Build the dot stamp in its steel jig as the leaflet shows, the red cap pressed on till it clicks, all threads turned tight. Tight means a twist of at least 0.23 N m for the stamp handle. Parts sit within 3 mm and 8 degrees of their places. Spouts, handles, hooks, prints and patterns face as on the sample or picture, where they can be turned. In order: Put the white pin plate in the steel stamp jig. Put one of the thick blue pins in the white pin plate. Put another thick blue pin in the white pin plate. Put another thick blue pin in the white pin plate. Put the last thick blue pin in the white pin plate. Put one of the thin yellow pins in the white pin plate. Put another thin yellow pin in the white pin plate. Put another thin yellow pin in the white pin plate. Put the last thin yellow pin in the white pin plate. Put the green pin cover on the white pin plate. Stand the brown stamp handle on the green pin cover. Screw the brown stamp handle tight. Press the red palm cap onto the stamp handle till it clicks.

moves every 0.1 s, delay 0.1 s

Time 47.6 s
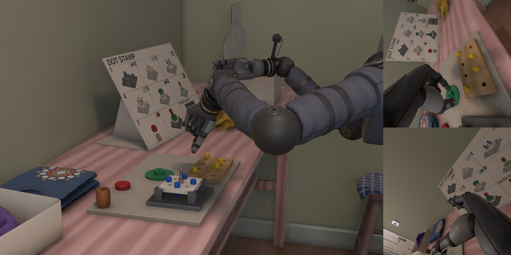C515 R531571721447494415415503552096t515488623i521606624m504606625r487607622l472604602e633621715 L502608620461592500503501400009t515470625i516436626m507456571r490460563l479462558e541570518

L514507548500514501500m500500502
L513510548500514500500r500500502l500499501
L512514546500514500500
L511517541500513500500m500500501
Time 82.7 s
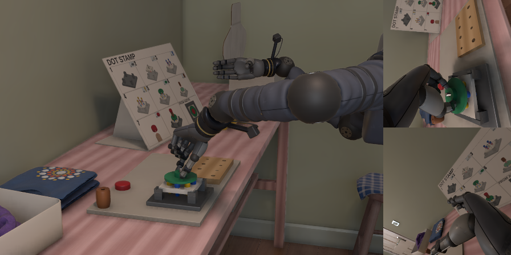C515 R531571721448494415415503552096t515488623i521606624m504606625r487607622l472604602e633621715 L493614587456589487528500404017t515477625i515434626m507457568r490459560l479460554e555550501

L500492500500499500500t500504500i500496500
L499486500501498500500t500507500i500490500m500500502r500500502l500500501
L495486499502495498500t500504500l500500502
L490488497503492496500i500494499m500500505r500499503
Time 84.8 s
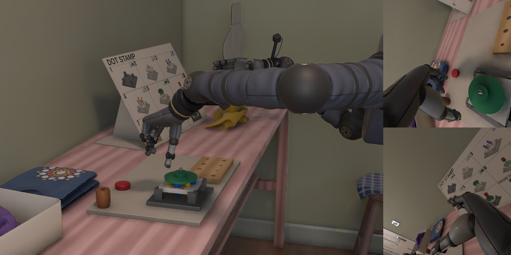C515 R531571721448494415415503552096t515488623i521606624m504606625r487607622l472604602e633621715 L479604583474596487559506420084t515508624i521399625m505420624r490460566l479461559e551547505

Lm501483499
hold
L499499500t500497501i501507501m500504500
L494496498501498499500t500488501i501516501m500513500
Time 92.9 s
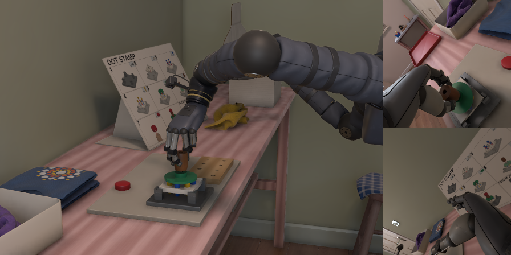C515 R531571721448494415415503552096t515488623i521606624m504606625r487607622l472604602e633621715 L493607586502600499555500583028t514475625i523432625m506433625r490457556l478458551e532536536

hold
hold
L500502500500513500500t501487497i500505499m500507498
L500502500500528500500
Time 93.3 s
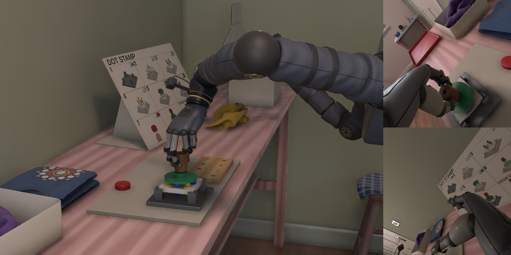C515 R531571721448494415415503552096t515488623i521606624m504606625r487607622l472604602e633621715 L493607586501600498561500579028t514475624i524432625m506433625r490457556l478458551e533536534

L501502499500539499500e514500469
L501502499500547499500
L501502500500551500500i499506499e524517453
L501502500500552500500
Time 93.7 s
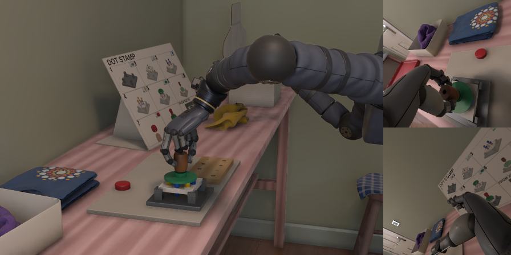C515 R532571721448494415415503552096t515488623i521606624m504606625r487607622l472604602e633621715 L493607586501600497597500525028t515475624i524432625m506433625r490457556l478458551e541539519

L501502499500551500500
L501502499500550500500
L501502500501546500500
L500502500501541500500
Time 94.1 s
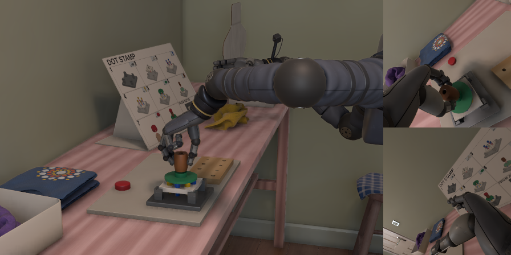C515 R532571721448494415415503552096t515488623i521606624m504606625r487607622l472604602e633621715 L493607586499600497589500454028t515475624i524432625m506433625r490457556l478458551e551546505

L501502499500539500500e509503491
L500502499500537500500
L500502499500536500500
L500502499500537500500e494511504
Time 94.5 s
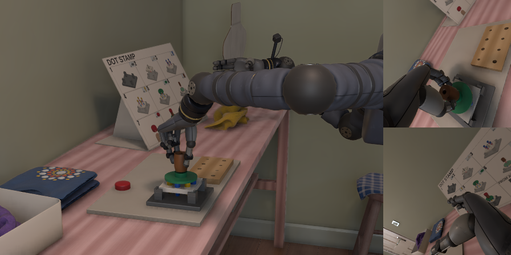C515 R532571721448494415415503552096t515488623i521606624m504606625r487607622l472604602e633621715 L493607586497600498551500414028t515475624i524432626m506433625r490457556l478458551e553547503

L500502499500540499500e489517508
L501502499500542499500e484516514
L501502500501539499500
L501502500500533499500
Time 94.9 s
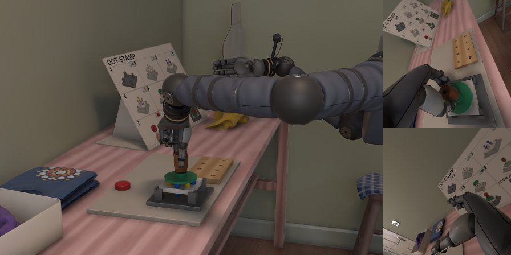C515 R531571721447494415415503552096t515488623i521606624m504606625r487607622l472604602e633621715 L493607586497600500494500400028t515475624i524432625m506433625r490457556l478458551e547553509

L501501500500520500500
L501501500500508500500
hold
hold
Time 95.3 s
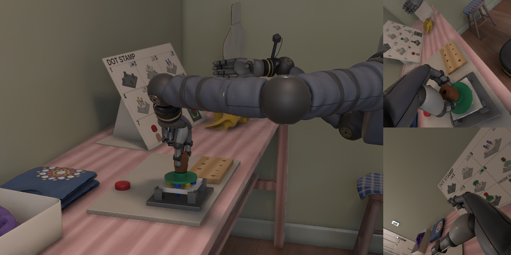C515 R531571721448494415415503552096t515488623i521606624m504606625r487607622l472604602e633621715 L493607586497600501476500403028t515475624i524432625m506433625r490457556l478458551e544553512

Lt500490498i499505498m500505498
Lt500496499i500502499m500502499
Lt500501500i500499500m500499500
L501500499500498500500t500502500i500498500m500498500
L500500499500488500500t500503500i500497500m500497500
L500500500500475500500t500504500i500496500m500496500
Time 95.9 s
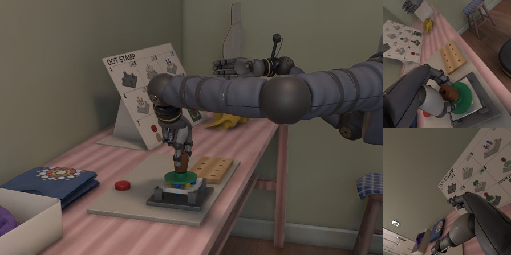C515 R531571721448494415415503552096t515488623i521606624m504606625r487607622l472604602e633621715 L493608586497600500480500402032t515477624i524430625m506431625r490457556l478458551e545553510

L500499500500465500500i500496500m500495500r500500503l500501501
L500499500500460500500t500502500r500503506l501502505
L500499500501459500500t501500500r500501504l500501504
L500499501501460500500r500502505l500501503
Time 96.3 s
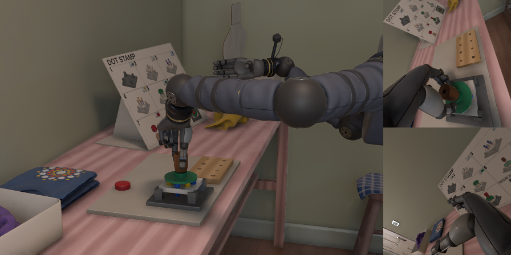C515 R532571721448494415415503552096t515488623i521606624m504606625r487607622l472604602e633621715 L493608586498600498532499405040t514481624i524426625m506426625r490459560l478460554e552553503

L500499501500461500500r500501505l500500502
L500500500500461500500r500502503e501495499
L500500500500460500500r500500502l501500502
L500499500500457500500
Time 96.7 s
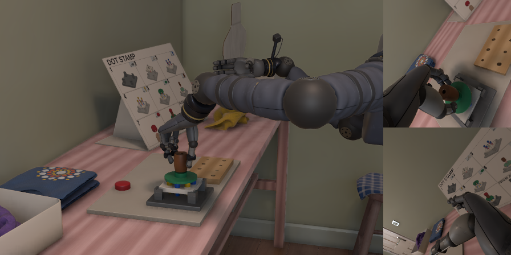C515 R531571721448494415415503552096t515488623i521606624m504606625r487607622l472604602e633621715 L493608586499600498580500439040t515480624i524426625m506426625r490460565l478460557e553552503

L499500500501453500500l500500502
L498500500501451500500l500500502
L499500500500450500500
L500500501499450500500
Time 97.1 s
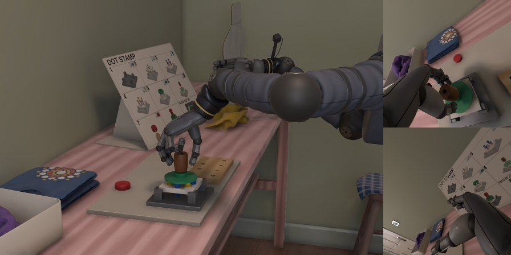C515 R531571721447494415415503552096t515488623i521606624m504606625r487607622l472604602e633621715 L493607586500600499600500505040t515480624i524426625m506426625r490460566l478461559e543551513

L500500501500449500500e472495542
L500500500500449500500
L500500500499450499500m500501500e479494542
L501501500500450499500e484482540
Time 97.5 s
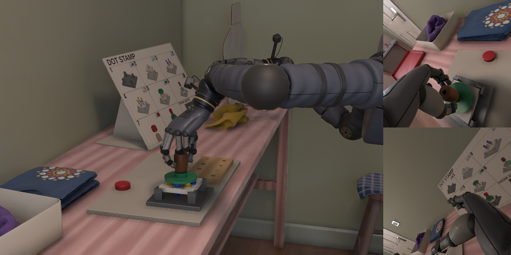C515 R531571721447494415415503552096t515488623i521606624m504606625r487607622l472604602e633621715 L493607586500600500569500572040t515480624i524426625m506426625r490460566l478461559e532549530

L501500500500450499500e489471539
L501499500499450499500e493470538
L500498500499450500500e495480533
L499499500500460501500e497488523
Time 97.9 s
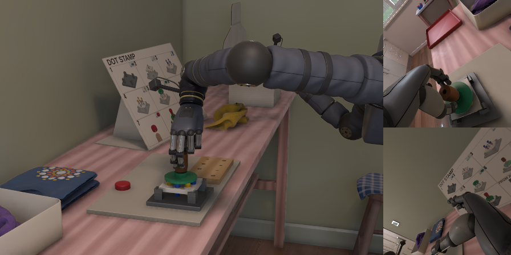C515 R532571721447494415415503552096t515488623i521606624m504606625r487607622l472604602e633621715 L493607586500600500500500600039t515480624i524426625m506426625r490460566l478461559e529538546

L500500500500475500500
L501500499500484500500e499497508
L501501500500487500500e501489511
L500500501500489500500e505475518
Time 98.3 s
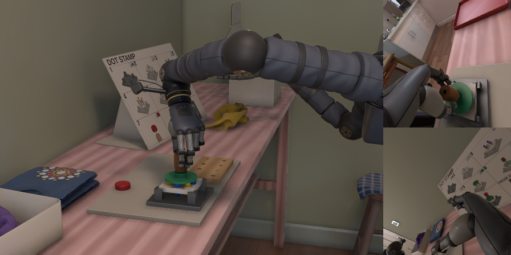C515 R531571721448494415415503552096t515488623i521606624m504606625r487607622l472604602e633621715 L493607586500600500465500594039t515480624i524426625m506427625r490460566l478461559e528536550

L500499500500494500500e505478514
L500498500
hold
hold
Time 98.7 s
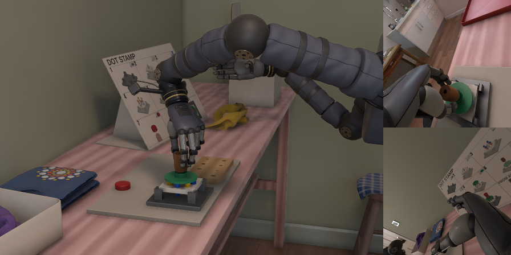C515 R532571721448494415415503552096t515488623i521606624m504606625r487607622l472604602e633621715 L493607587500600499456500590039t515480624i524426625m506427625r490460566l478461559e529529555

hold
L500500500t500498500i500501500m500502500
Lt500495500i500504500m500505500
Lt500495500
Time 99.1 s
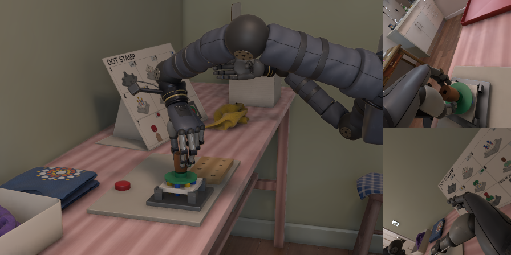C515 R531571721448494415415503552096t515488623i521606624m504606625r487607622l472604602e633621715 L493607586500600500456500590037t515479624i524427625m506428625r490460566l478461559e529529555

Lt500495500i500504500m500505500
Lt500501500i500504500m500505500
Li500504500m501500500
Li500504500m500499499
Li500504500
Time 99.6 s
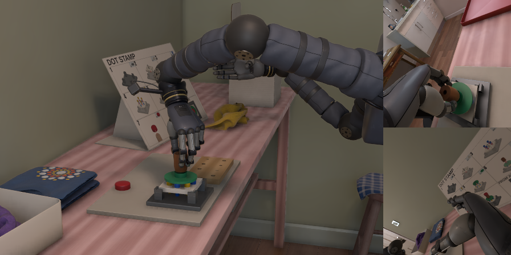C515 R531571721448494415415503552096t515488623i521606624m504606625r487607622l472604602e633621715 L493607586500600500456500590031t515479625i524433625m506431625r490460566l478461559e529529555

Lt500495499i500501500m500503500
Lt500490498i499502499m500505499r500500498l501500498
Lt500492498i499501499r500500497
L500500500500508500500i499502499r500500497l501500497
L500500500500521500500t501492499i500503499m500504499r500500497
L500499500500534500500t500491499i500504499r500500497l500500498
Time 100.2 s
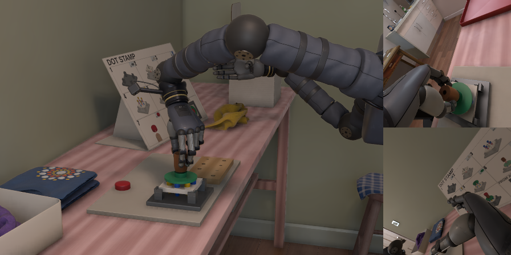C515 R531571721448494415415503552096t515488623i521606624m504606625r487607622l472604602e633621715 L493607586500600500460500592029t515477624i523433625m506433625r490460563l479460557e530529555

L501500500500544500500r500500497l500500498e505496479
L501500500500548500500m500505498r500500497l500499498e505503469
L500500499500549500500t500490498i499505499r500499497l501499498e506509463
L500500499500550500500t500488497m499506498l500499498e509512459
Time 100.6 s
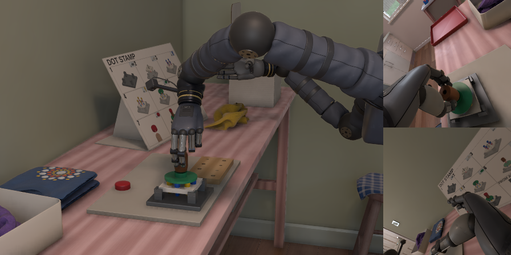C515 R531571721448494415415503552096t515488623i521606624m504606625r487607622l472604602e633621715 L493607586500600500520500598028t516476624i524433625m507433625r490460560l479460554e532528546

L500500500500550500500t500487497i499506499r500499498l500499498e511519455
L501500501501549500500e515524451
L501500500501549500500t499488497m500507498r500499499l500499499
L500500499500549500500
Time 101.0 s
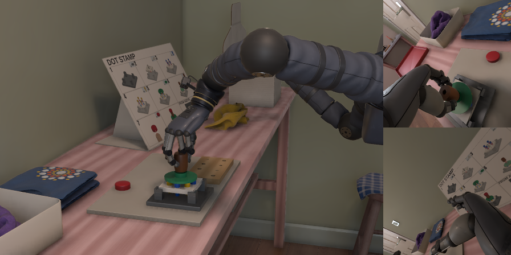C515 R531571721448494415415503552096t515488623i521606624m504606625r487607622l472604602e633621715 L493607587500600500587500549028t516476624i523433625m506433625r490459557l478459552e539537522

L500500499500549500500
L501500499500548500500r499499499
L501500499501547500500
L500500499501543500500e519509479
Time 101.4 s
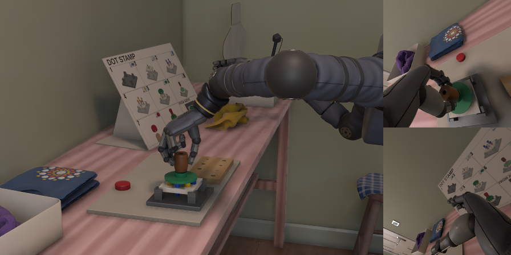C515 R531571721448494415415503552096t515488623i521606624m504606625r487607622l472604602e633621715 L493607586500600499598500478028t516476624i523433625m506433625r490458556l478458551e550544506

L500501499501539500500
L500501500500536499500
L500500500500535499500
L500500500501535499500e498511500
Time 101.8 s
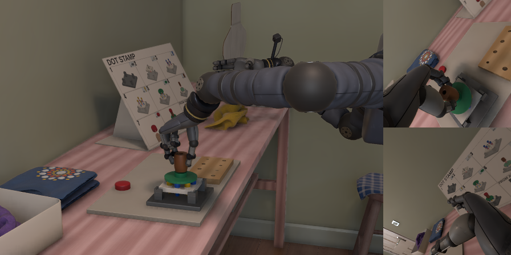C515 R531571721448494415415503552096t515488623i521606624m504606625r487607622l472604602e633621715 L493607586499600499569500427028t515476624i523433625m506433625r490458556l478458551e553546503

L500500499501535499500e494513504
L500500499500538500500e488516509
L500500500500542500500
L500501500500540500500
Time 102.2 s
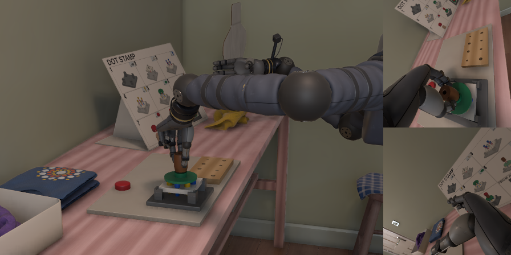C515 R531571721448495415415503552096t515488623i521606624m504606625r487607622l472604602e633621715 L493607586500600500520500402028t515476624i523433625m506433625r490458556l478458551e549552507

L500500500500535500500
L500500500500523500500
L500500500500510500500t499491498i500505499m500506498r500499500
Lt499493499i500504499m500505499
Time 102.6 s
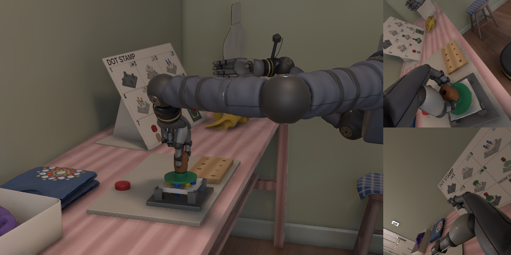C515 R531571721447494415415503552096t515488623i521606624m504606625r487607622l472604602e634621715 L493607587500600500477500403028t515476624i523434625m506433625r490458556l478458551e543553513

hold
Lm500505498
Lt500495499i500502499m500503499
L500499499t500499500i500501500m500501500
Lt500501500i500498500m500498500
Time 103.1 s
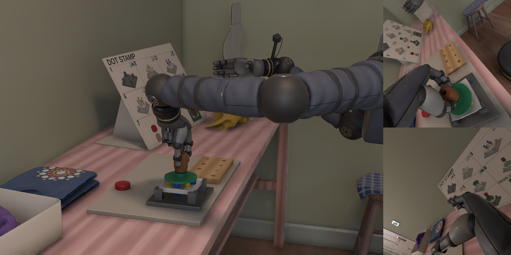C515 R531571721448494415415503552096t515488623i521606624m504606625r487607622l472604602e633621715 L493607587500600500476500403029t515477624i524434625m506433625r490457556l478458551e543553513

Lt500503500i500497500m500497500
L500500500500494500500t500504500i500496500m500496500
L500500500500483500500i500496500m500496500
L500500500500471500500t500501500i500496500m500496500r500502503l501502502
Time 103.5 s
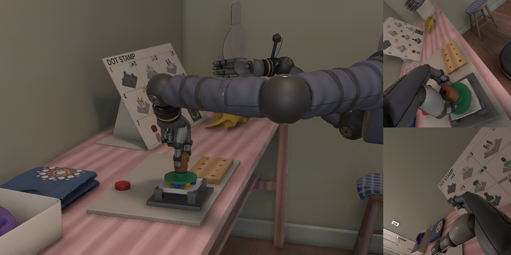C515 R531571721448494415415503552096t515488623i521606624m504606625r487607622l472604602e633621715 L493607586500600500488500401037t515481625i524429625m506428626r490457556l478458551e545553510

L500499500500463500500m500498500r500501503l500501503
L501499500500459501500r500502507l501502505
L501499500500459501500r500501505l500501504e515495487
L500500501501461500500r500500504l500500503
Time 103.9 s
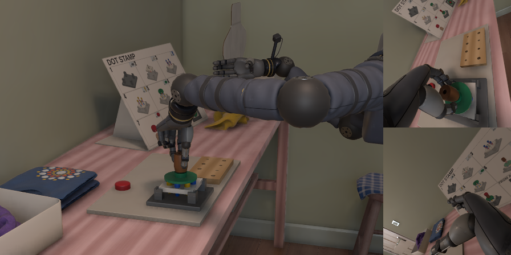C515 R531571721448494415415503552096t515488623i521606624m504606625r487607622l472604602e633621715 L493607586500600499545500411040t515481625i524427625m506426626r490459563l478460556e552552503

L499500501501462500500r500500502l500500502
L500500500500461500500r500500502
L500500499500461500500
L499500500500458500500r500500501l501500501
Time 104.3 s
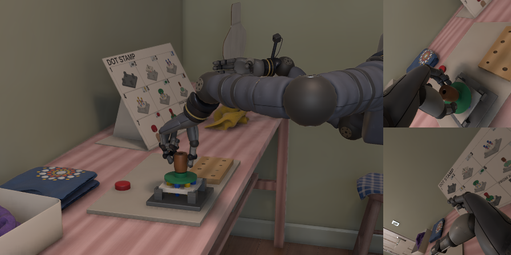C515 R531571721448494415415503552096t515488623i521606624m504606625r487607622l472604602e633621715 L493607586500600500587500450040t515481625i524426625m506426626r490459565l478460558e553551503

L499500501500454500500
L499500501500452500500
L499500500500450500500l500501501
L500500500500450500500e471492540
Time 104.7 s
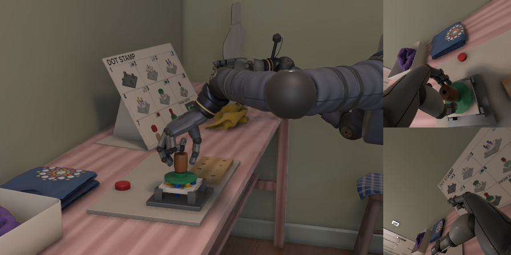C515 R531571721447494415415503552096t515488623i521606624m504606625r487607622l472604602e633621715 L493607586500600501600500509040t515481625i524426625m506426626r490459566l479460559e546550510

L500500500499450499500
L500500500499450499500
L501501500499450499500e480491542
L501501500499450499500e485476542
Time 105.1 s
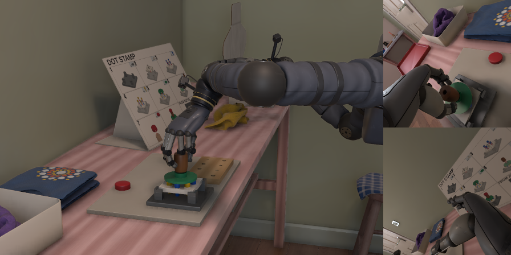C515 R531571721447494415415503552096t515488623i521606624m504606625r487607622l472604602e633621715 L493608586500600500559500581040t515481625i524426625m506426626r490459566l478461560e532547531

L501499500500450499500e489470543
L500499500500450500500e493477536
L500499500500451500500e495485531
L500500500500462500500
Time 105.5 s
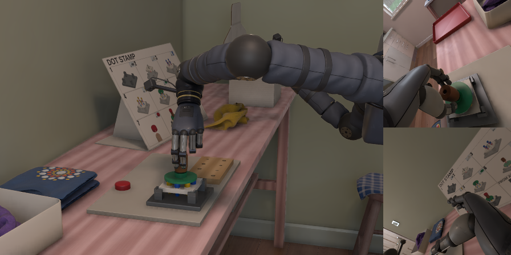C515 R532571721447494415415503552096t515488623i521606624m504606625r487607622l472604602e633621715 L493608586500600500497500600040t515481625i524426625m506426626r490459566l478461560e529538543

L500500500500476500500
L501501500500484499500e500494510
L501500500500486499500e504473520
L500498500500491500500e505473518
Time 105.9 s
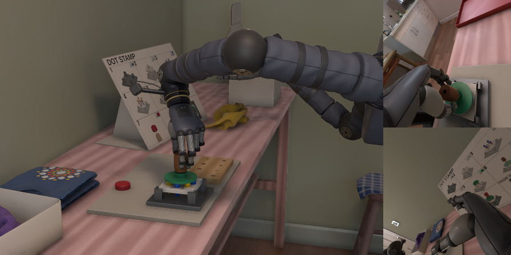C515 R531571721448495415415503552096t515488623i521606624m504606625r487607622l472604602e633621715 L493608586501600500459500591040t515481625i524426625m506426626r490459566l478461560e529533553

L499498500500496501500
hold
hold
hold
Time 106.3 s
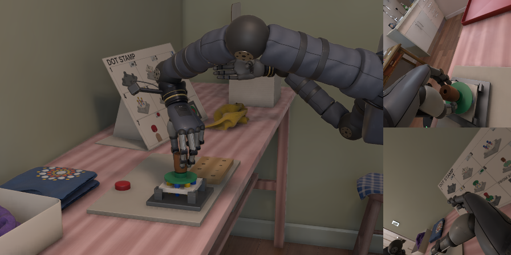C515 R531571721448494415415503552096t515488623i521606624m504606625r487607622l472604602e633621715 L493607586500600500455500589040t515481625i524426625m506426626r490459566l478461560e529530555

hold
hold
L501500501
hold
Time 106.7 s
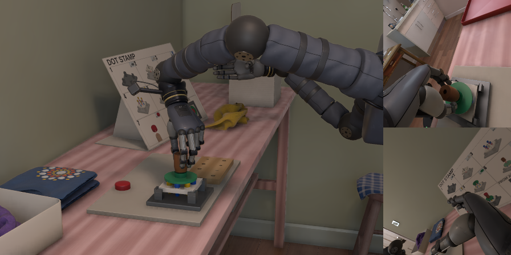C515 R531571721448494415415503552096t515488623i521606624m504606625r487607622l472604602e633621715 L493607586500600500455500589040t515481625i524426625m506426626r490459566l478461560e529530555

hold
hold
Lt500497500i500502500m500503500
Lt500494500i500505500m500506500
hold
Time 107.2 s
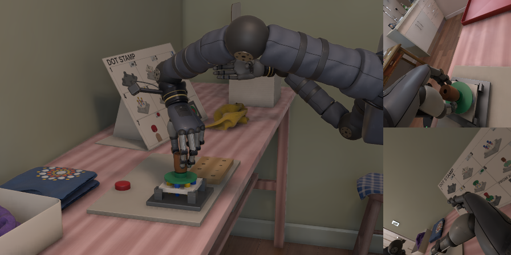C515 R531571721448494415415503552096t515488623i521606624m504606625r487607622l472604602e633621715 L493607586500600500455500590034t515478625i524429625m506429626r490459566l478461560e529530555

Lt500495500i500505500m500506500
Lt501500500i500505500m500506500
Lt500497499i499501500m500502499
Lt501491498i499502499m500502498r500500499l501499499
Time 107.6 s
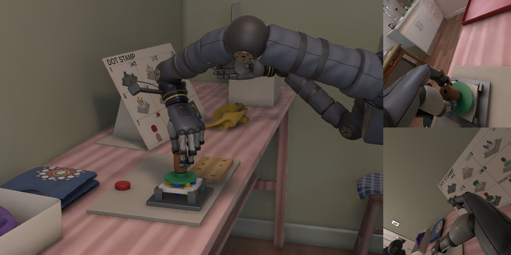C515 R531571721448494415415503552096t515488623i521606624m504606625r487607622l472604602e633621715 L493607586500600500455500590030t515477625i524433626m506434626r490459566l478461560e529530555

Lt501485497i499503499m500503498r500500497l501500497
L500499500500501500500t501486497i499505499m500505498l501500497
L501499500500510500500t501487497i499507499m500507498r500500497l501500497
L501500499500523500500i499507498r500500497l501500497
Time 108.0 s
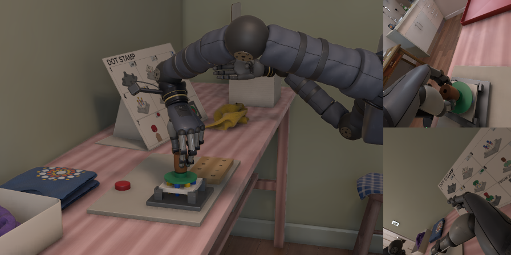C515 R531571721448494415415503552096t515488623i521606624m504606625r487607622l472604602e633621715 L493607587500600500461500592028t515474624i524431626m506433625r490459563l479461557e530529554

L500499499500535500500e506488491
L500500500500544500500r500500497l500500498e506493482
L500500500500549500500e505504468
L500500499500550500500t500487497r500499497l500499498e505512461
